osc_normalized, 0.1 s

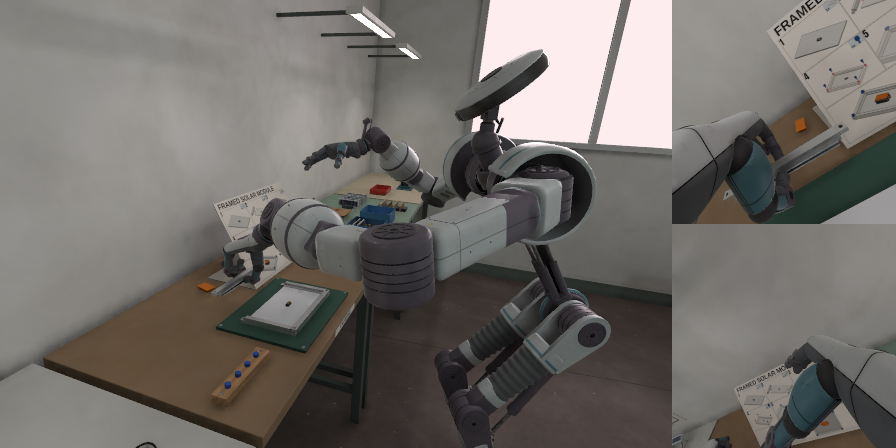R 609 -338 1166, 49 76 -43, 82 -57 -9, 119, tips 21 -14 152, 30 130 154, 6 130 155. L 814 89 887, 10 1 -99, -94 32 -9, 6, tips 24 -39 133, 27 -75 135, 9 -56 79. Camera 549 1076 1385, 0 -95 -30, -100 -1 4

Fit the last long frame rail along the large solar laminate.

[0.000, 0.001, 0.000, 0.000, 0.000, 0.000, -1.00, 0.000, 0.000, 0.000, 0.000, 0.000, 0.000, 0.000, 0.000, 0.000, -0.069, -0.026, -0.044, 0.033, 0.085, 0.018, 1.00, 0.000, 0.000, 0.000, 0.000, 0.000, 0.000, 0.000, 0.000, 0.000]
